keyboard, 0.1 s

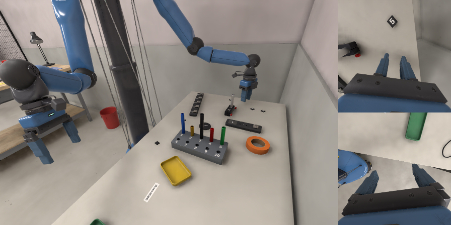R -350 297 332, 15 97 -19, -16 -17 -97, 94. L 429 450 836, 1 100 0, 84 0 54, 32. Base. Camera 486, -5 52 85, 100 9 0

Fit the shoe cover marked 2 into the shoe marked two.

B 15 2 -0.5
